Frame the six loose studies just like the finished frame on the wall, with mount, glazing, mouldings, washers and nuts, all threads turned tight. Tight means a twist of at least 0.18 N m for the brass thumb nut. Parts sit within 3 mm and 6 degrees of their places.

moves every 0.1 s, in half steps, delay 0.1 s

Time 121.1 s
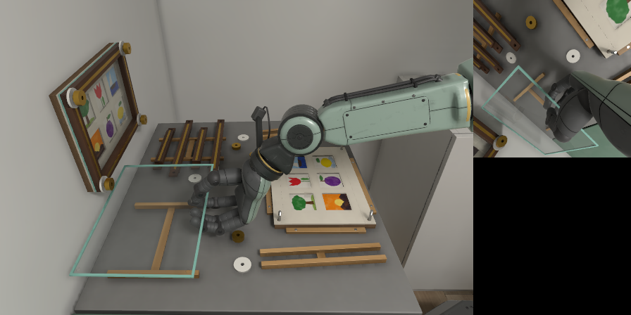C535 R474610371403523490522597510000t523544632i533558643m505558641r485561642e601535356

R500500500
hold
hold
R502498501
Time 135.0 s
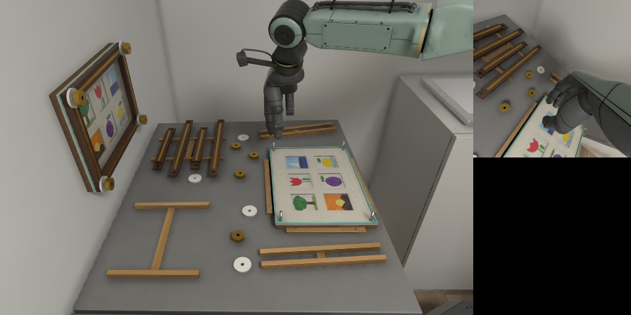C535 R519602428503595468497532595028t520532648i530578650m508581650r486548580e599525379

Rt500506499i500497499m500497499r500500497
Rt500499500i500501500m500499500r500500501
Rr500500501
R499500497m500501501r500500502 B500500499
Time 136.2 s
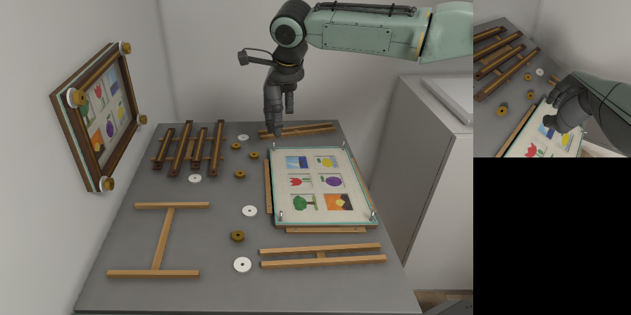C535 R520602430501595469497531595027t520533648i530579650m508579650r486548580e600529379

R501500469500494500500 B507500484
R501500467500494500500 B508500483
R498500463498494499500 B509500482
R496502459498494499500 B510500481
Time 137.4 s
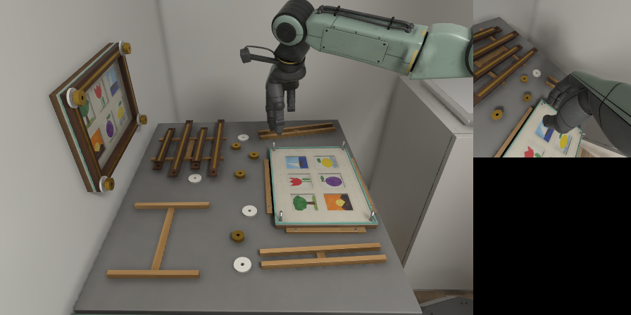C535 R521602433501595469499531595027t520533648i530579650m508579650r486548580e601541380

R494500441498490499500 B511500476
R494500441498490499500 B511500476
R493500442500490500500 B511500476
R495500443500492500500 B512500477
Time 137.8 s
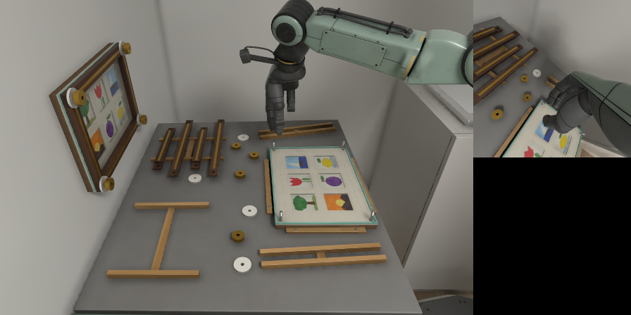C535 R521602433501595469498531595027t520533648i530579650m508579650r486548580e601544381

R493500442498492499500 B512500477
R492500444498490499500 B511500477
R494502445500490500500 B510500478
R494498448499492502500 B510500479
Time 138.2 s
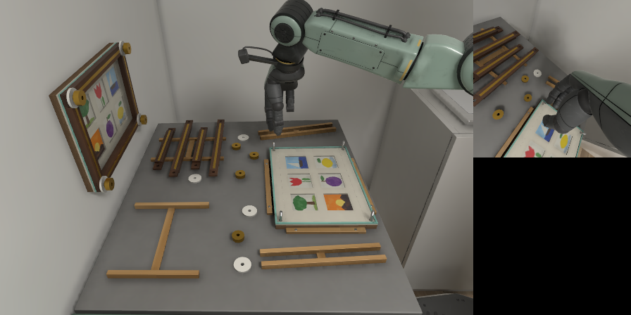C535 R520602432501595469499531595027t520533648i530579650m508579650r486548580e600547381

R494498448497492501500 B510500480
R491500448498490499500 B510500481
R492502451500490500500 B509500482
R492502454500492500500 B508500483
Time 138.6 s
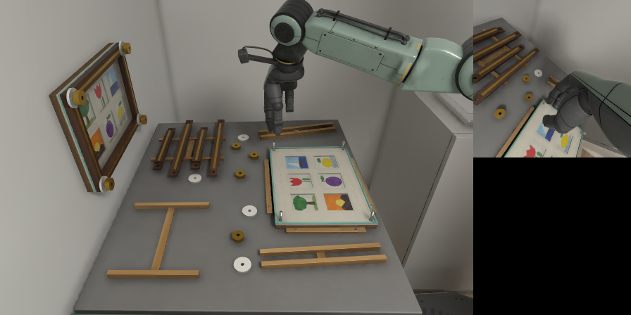C535 R520602432501595469498531595027t520533648i530579650m508579650r486548580e600549382

R495498458500494500500 B507500485
R495498461500494500500 B507500487
R494500462497494501500 B506500488
R493502467497494501500 B506500489
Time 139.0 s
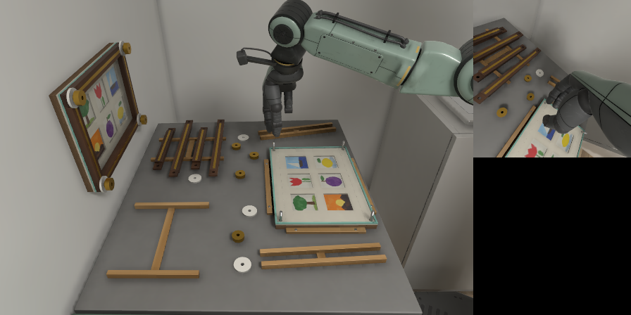C535 R519602430501595470497530595027t520533648i530579650m508579650r486548580e600550382

R495500472500494500500 B505500490
R495498475 B504500492
R495500479500496500500 B503500494
R495500482 B502500496
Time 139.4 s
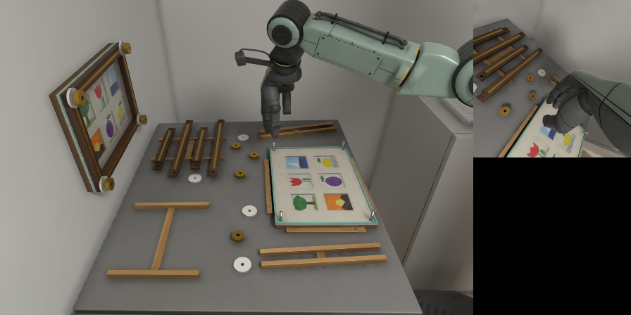C535 R518602429501595469497531595027t520533648i530579650m508579650r486548580e600551382

R496500485500498500500 B501500497
R498500489500498500500
R498500492
R497500493500498500500
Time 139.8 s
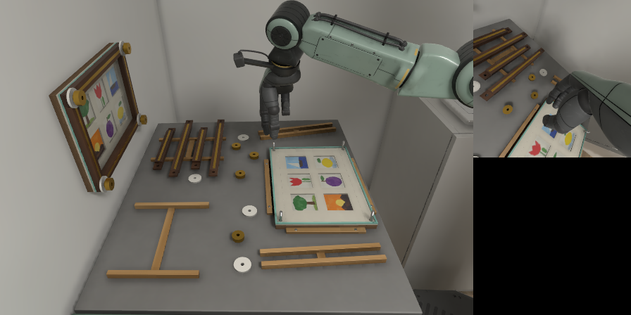C535 R517602428502595470495531595027t520533648i530579650m508579650r486548580e600551382

hold
hold
hold
hold
R500498500e499506502
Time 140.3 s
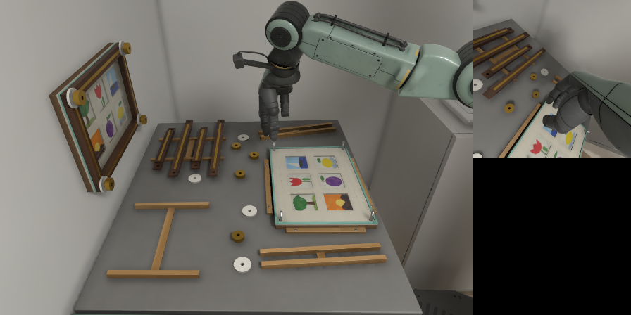C535 R517602427502595470494531595027t520533648i530579650m508579650r486548580e600551382

Re497514501
R500498500e496522502
Re494526501
Re493530503
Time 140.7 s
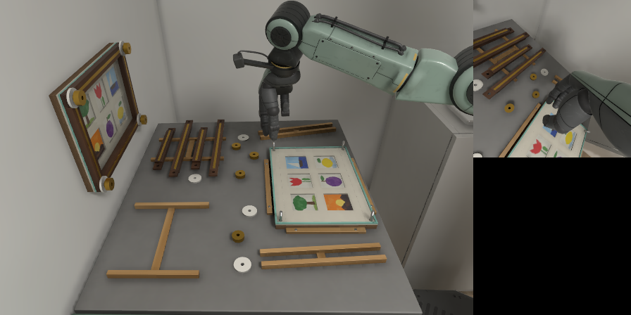C535 R517602427502595470494530595027t520533648i530579650m508579650r486548580e599554382

Re491532503
Re491534503
Re489534505
Re489532505
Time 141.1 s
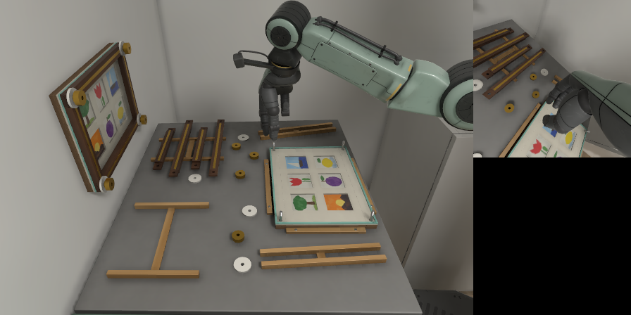C535 R517602427502595470494530595027t520533648i530579650m508579650r486548580e598561383

R500500500e489528505
Re491524503
Re493518503
R500502500
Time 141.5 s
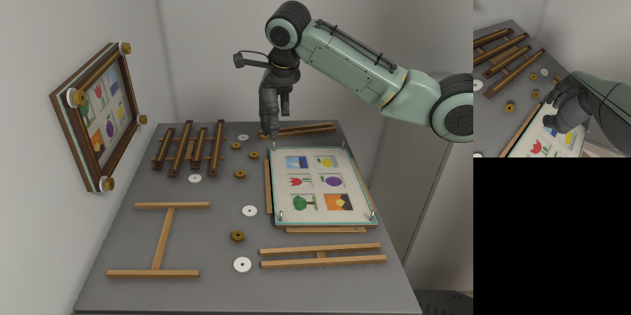C535 R517602427502595470494530595027t520533648i530579650m508579650r486548580e596568383

Re497506501
hold
R500500500
hold
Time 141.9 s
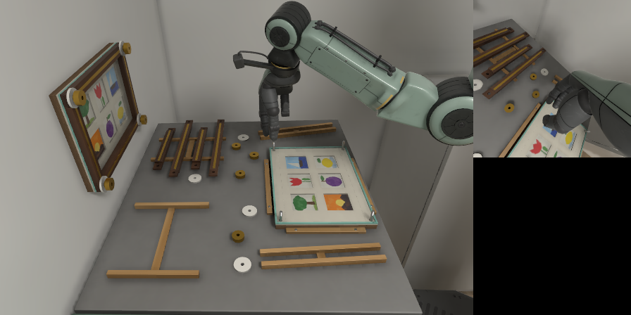C535 R517602427502595470494530595027t520533648i530579650m508579650r486548580e595570384

hold
R490500508503490499500
R476500515504476501500
R457500521508462503500
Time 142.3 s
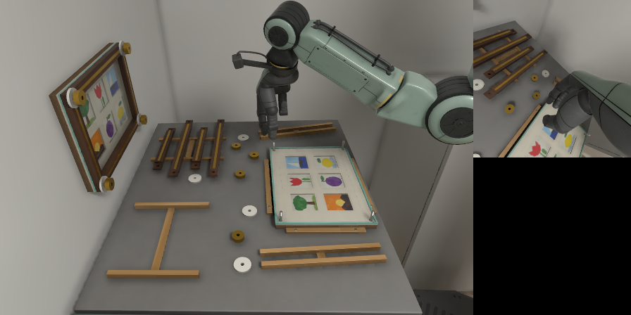C535 R515602428504596471489529595027t520533648i530579650m508579650r486548580e595569384

R442500526509450504500
R434498526511442505500
R430500525512440508500
R427500526511440509500
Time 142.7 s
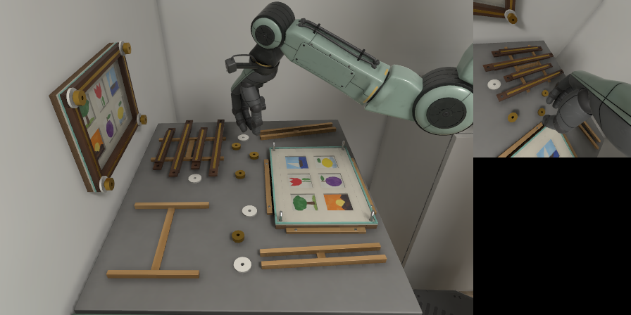C535 R505602433511597479457524587027t520533648i530579650m508579650r486548580e590566387

R427498526509438511500
R428498524510438514500
R430500525508440513500
R432502526505440513500
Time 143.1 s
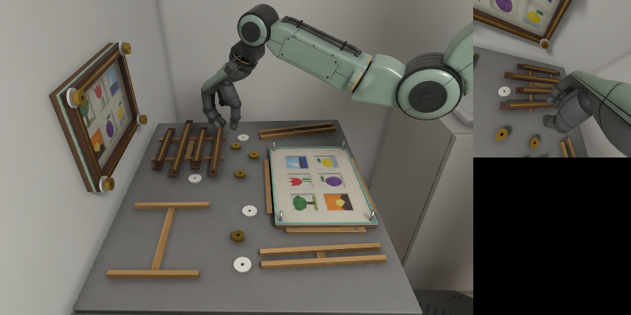C535 R487602440511599493417513555027t520533648i530579650m508579650r486548580e584561392

R433506525504442515500
R444520523503452514500
R454534518502462511500
R467542514501470510500
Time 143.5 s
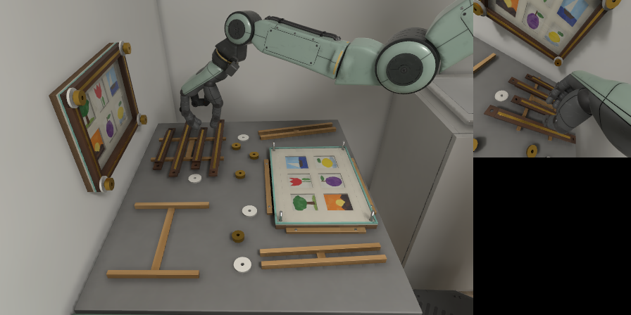C535 R473605445505600499402505518027t520533648i530579650m508579650r486548580e576552401

R477540509500480507500
R487532505501488506500
R493516503
hold
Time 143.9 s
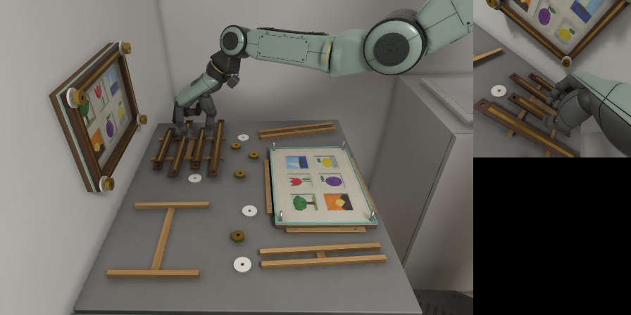C535 R468613447501600500400501504027t520533648i530579650m508579650r486548580e571545406

hold
hold
R502512501
R502524504
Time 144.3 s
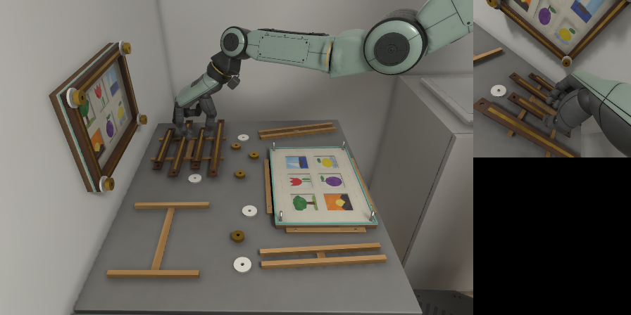C535 R468613447500600500400500504027t520533648i530579650m508579650r486548580e571545406

R502532504
R501534503
R502526501
R501516498
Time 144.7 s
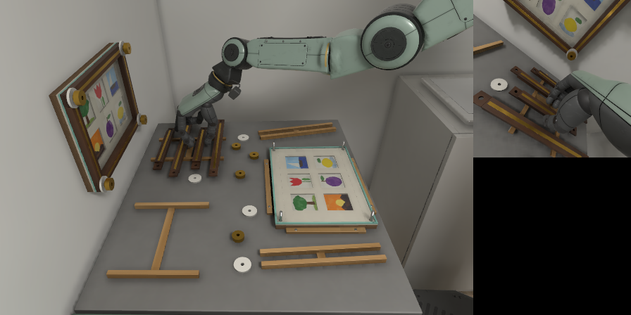C535 R469620448500600500400500504027t520533648i530579650m508579650r486548580e570543407

hold
hold
R500502500
hold
Rt500501501i500498500m500500501
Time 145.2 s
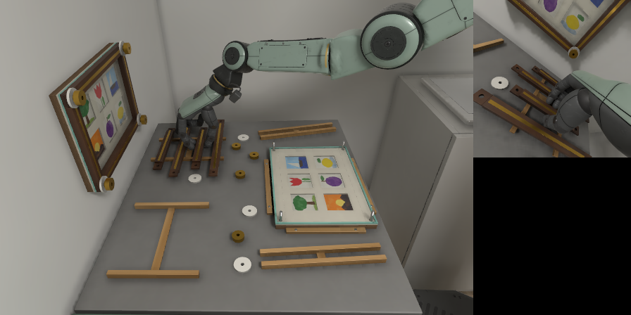C535 R469621448500600500400500504026t520533648i530579650m508578649r486548580e570543408

Rt500504501i500495500m500496501
Rt500505500i500495500
Rt500507500i500494500m500494500
Rt500502500i500499500m500494500
Rt500507498i500497499m500497498r500500499
